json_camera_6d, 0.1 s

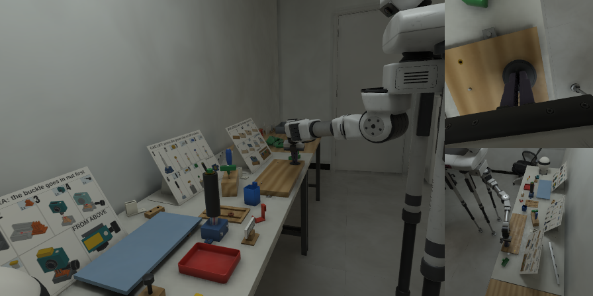R 423 71 1628, 17 89 43, 91 3 -41, 5. Base. Camera 517, -7 -97 -23
{"arm": {"position": [0.423, 0.071, 1.628], "rotation": [0.374, -0.464, 0.803, 0.913, 0.030, -0.408], "gripper": 0.005}, "base": [0.000, 0.000, 0.000]}

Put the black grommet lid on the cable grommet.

{"arm": {"position": [0.424, 0.080, 1.630], "rotation": [0.374, -0.462, 0.804, 0.912, 0.028, -0.409], "gripper": 0.000}, "base": [0.000, 0.000, 0.000]}
